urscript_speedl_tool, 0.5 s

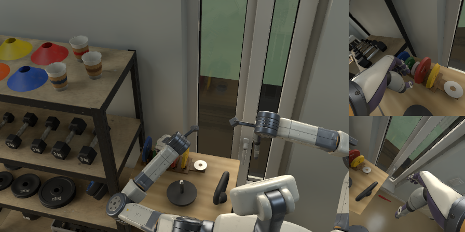R 274 1018 976, 0 100 0, 24 0 97, 96, tips 15 -12 123, 21 106 124, 4 106 125, -13 107 122, -28 104 102. L -44 1247 1159, 12 97 19, 66 6 -75, 23, tips 15 -27 124, 21 -65 125, 4 -66 125, -12 -67 122, -28 -69 109. Base. Camera 1408, -2 67 74, 100 3 0

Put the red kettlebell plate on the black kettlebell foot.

speedl(in_tool([0.000, 0.000, 0.000, 0.00, 0.00, 0.00]), a=5) # right
rq_move(0) # right
set_thumb([0.000, 0.000, 0.000]) # right
set_index([0.000, 0.000, 0.000]) # right
set_middle([0.000, 0.000, 0.000]) # right
set_ring([0.000, 0.000, 0.000]) # right
set_little([0.000, 0.000, 0.000]) # right
speedl(in_tool([0.101, -0.053, -0.021, 0.11, 0.12, -0.69]), a=5) # left
rq_move(192) # left
set_thumb([0.000, 0.000, 0.000]) # left
set_index([0.000, 0.000, 0.000]) # left
set_middle([0.000, 0.000, 0.000]) # left
set_ring([0.000, 0.000, 0.000]) # left
set_little([0.000, 0.000, 0.000]) # left
set_base([0.000, 0.000, 0.000])
